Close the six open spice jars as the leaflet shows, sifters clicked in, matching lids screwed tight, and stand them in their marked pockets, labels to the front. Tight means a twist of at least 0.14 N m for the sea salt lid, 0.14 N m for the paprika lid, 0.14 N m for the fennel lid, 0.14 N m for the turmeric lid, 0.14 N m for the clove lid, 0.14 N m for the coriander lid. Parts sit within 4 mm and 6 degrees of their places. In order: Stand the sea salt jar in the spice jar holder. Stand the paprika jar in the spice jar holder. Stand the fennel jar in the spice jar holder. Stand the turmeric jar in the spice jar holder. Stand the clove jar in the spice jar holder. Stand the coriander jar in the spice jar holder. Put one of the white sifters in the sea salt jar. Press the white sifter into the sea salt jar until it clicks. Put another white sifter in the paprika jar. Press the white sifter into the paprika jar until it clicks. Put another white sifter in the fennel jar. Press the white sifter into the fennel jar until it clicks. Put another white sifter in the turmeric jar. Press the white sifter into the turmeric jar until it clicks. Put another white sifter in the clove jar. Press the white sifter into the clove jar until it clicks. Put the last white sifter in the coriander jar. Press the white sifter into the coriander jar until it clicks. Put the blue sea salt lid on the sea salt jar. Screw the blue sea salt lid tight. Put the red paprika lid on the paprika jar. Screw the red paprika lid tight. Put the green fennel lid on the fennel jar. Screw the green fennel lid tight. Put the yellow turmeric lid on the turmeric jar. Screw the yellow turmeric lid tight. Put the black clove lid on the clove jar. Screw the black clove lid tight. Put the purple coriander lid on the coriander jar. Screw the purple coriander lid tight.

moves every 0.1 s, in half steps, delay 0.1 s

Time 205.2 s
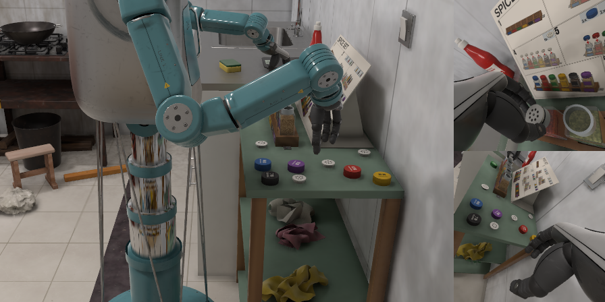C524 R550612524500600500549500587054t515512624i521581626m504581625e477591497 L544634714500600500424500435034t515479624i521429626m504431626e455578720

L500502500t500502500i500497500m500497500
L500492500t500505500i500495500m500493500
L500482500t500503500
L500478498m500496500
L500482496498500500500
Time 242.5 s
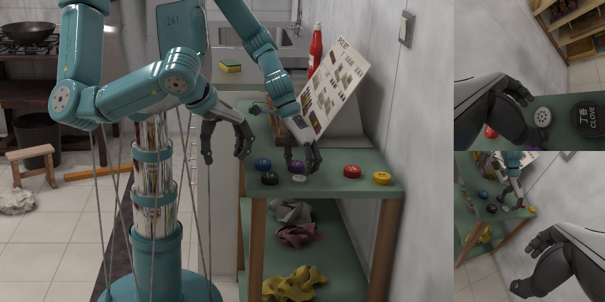C524 R496612505500600500586500551054t515512624i521581626m504581625e420591520 L547654579500600501435499576054t515488625i522418626m504418625e524593670

hold
hold
hold
L500518500t500498500i500501500m500501500
L500532500t500494500i500505500m500505500
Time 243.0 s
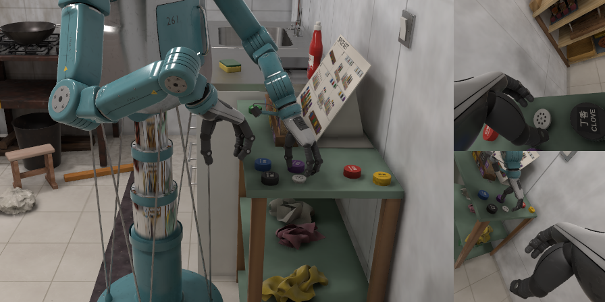C524 R496612505500600500586500551054t515512624i521581626m504581625e420591520 L547654578500600500435500576054t515488625i522419626m504418625e523593669

L500536500
L500528500t500495500i500505500m500505500
L500516500t500496500i500506500m500505500
Lt500496500i500506500m500505500
Lt500495500i500506500m500505500
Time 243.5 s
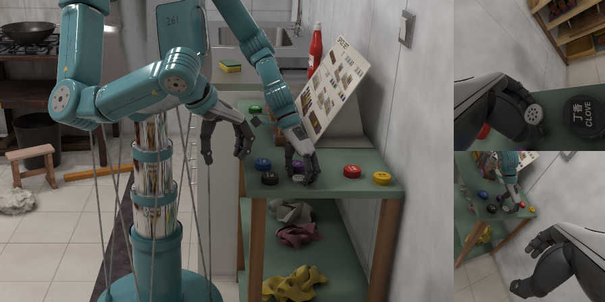C524 R496612505500600500586500551054t515512624i521581626m504581625e420591520 L547661579500600500435500576040t515481625i521426626m504425625e521595667

Lt500495500i500506500m500505500
Lt500494500i500506500m500505500
Lt500499500i500501500m500505500
Lt500494499i499504499m500501500
L500502500t501486496i499509497m500503498
Lt501478494i499514496m500505498
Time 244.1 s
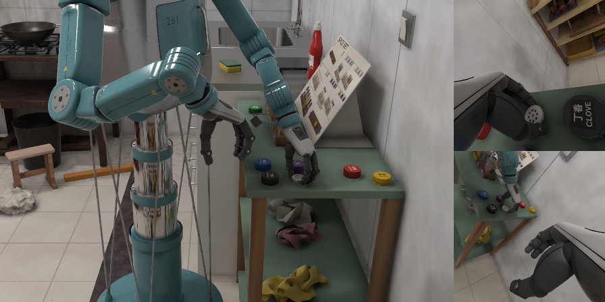C524 R496612505500600500586500551054t515512624i521581626m504581625e420591520 L547661579500600500435500576033t515479625i521431626m504431626e521595668

L500496500t502476493i499515495m500507497
L500472500i499515496e513492507
L500444504t502478494e522486515
L498428532m501507498e524484545
L498424567e523480576
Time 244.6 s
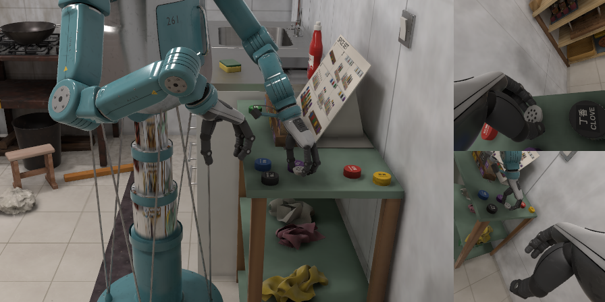C524 R496612505500600500586500551054t515512624i521581626m504581625e420591520 L547653579500600500435500576030t515476624i521432626m503431625e523593669

L497426595e522472598
L497430609e517464611
L496436617e512454615
L497442621e504442618
L497450625e497428621
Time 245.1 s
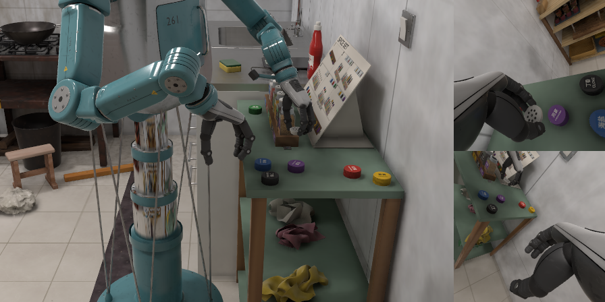C524 R496612505500600500586500551054t515512624i521581626m504581625e420591520 L546635606501600499435501576030t515476624i521432626m504431625e528585696

L497460627e488412620
L497476625e481400611
L496494617
L497514595
L498526571
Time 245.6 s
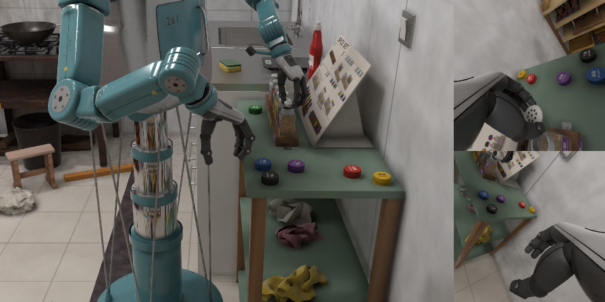C524 R496612505500600500586500551054t515512624i521581626m504581625e420591520 L545628638501600499435501576030t515476624i521432626m504431625e524562726

L499520540502500500500
hold
hold
hold
L500506498t501489498i500508498m500504499
L500514498500498502500t500501500i500501500m500501500
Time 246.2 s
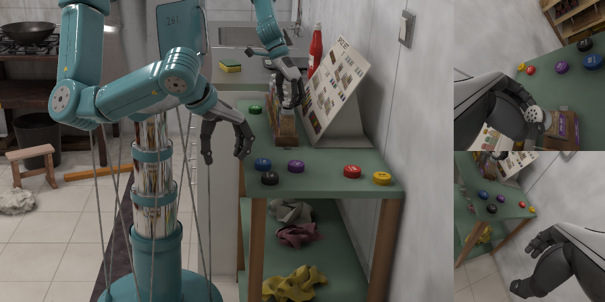C524 R496612505500600500586500551054t515512624i521581626m504581625e420591520 L545631645500600500435500576030t515476624i521432626m504431625e521554731

L498518498i500499500m500499500
L500516500t500501500i500498500m500498500
L500508500t500501500i500498500m500497500
L500500500t500502500i500497500m500497500
L500490500t500505500i500493500m500495500
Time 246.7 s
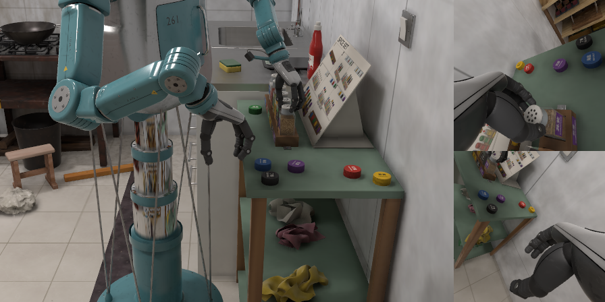C524 R496612505500600500586500551054t515512624i521581626m504581625e420591520 L545634645500600500435500576034t515479625i521430626m504429625e521557730

L500482500t500504500i500494500
L498480502t500502500i500497500
L498482504
hold
hold
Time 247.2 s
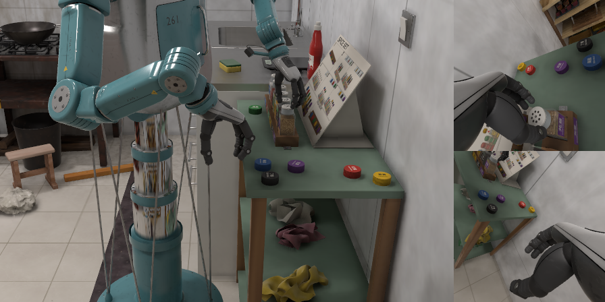C524 R496612505500600500586500551054t515512624i521581626m504581625e420591520 L544630645500600500435500576044t515483625i521423626m504424625e521554731

hold
L500500500500500498500t500493500i500507500m501506500
Lt500487500i500513500m501511500
Lt500496500i500504500m500503500
L502502500t501492498i499505498m500502499
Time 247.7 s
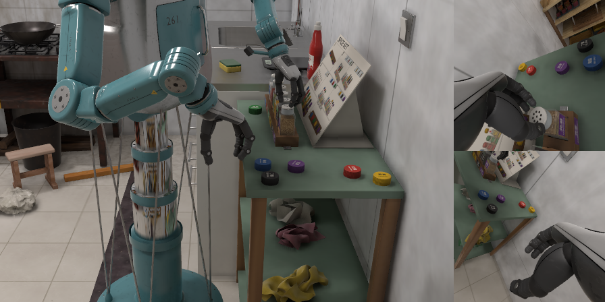C524 R496612505500600500586500551054t515512624i521581626m504581625e420591520 L544630646500600500435500576028t515475625i522432626m504431626e521554731

Lt500498500i500504500m500503500
L500502500t500497500m500505500
Lt500498500i500502500m500504500
L500502500t501494499i500504499
L500504500t501487496i499509497m500504498
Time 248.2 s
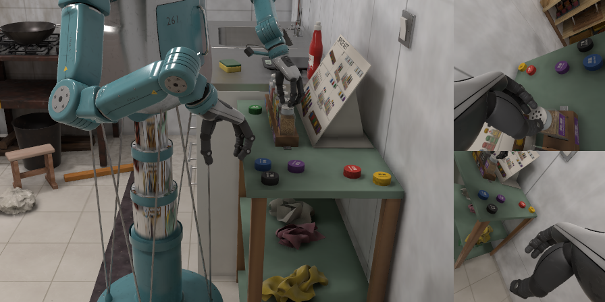C524 R496612505500600500586500551054t515512624i521581626m504581625e420591520 L544630646500600500435500576020t515471624i521436626m504435625e521554731

L500506500t500501500i500501500m500501500
L500506500t500497499i500502499m500502499
L500508500t499506502i500495501m500499501
L498512500i500495501
L498516500t499505502
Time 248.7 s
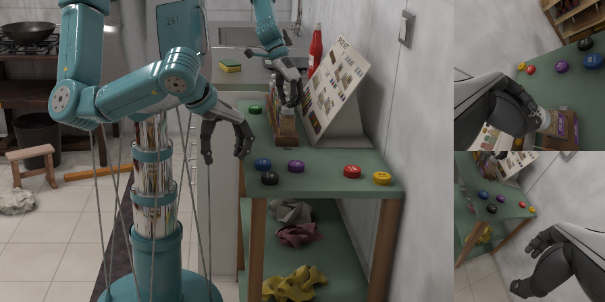C524 R496612505500600500586500551054t515512624i521581626m504581625e420591520 L545632645501600500435501576012t515466623i521440624m504437624e521555731

L498518502t500506502i500495502
Lt500507502i501495502m500499501
Li501494502
Lt500508502
L498520504t500509503i500493502
L498512504t500513502i500488501m500494501
L498490504t501521502i500481501m500487501
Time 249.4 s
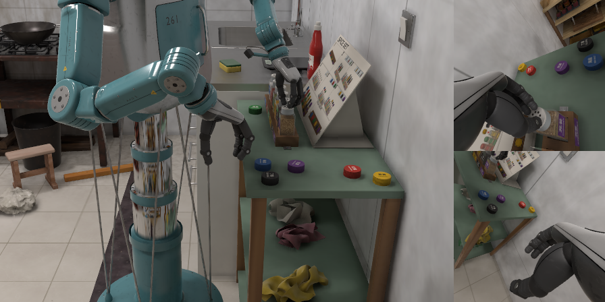C524 R496612505500600500586500551054t515512624i521581626m504581625e420591520 L545631645501600500435501576014t515466624i521438625m504437625e521555731

L495474495500494500500t501530500i500479499m499481500
L486480465500482500500t500521499i500486499m500481499
L470506437500470500500t500509499i500492499m500488499
L461532412500458500500t499501500i500497500e490642417
L456546401500450500500t500498500m500499500e474658384
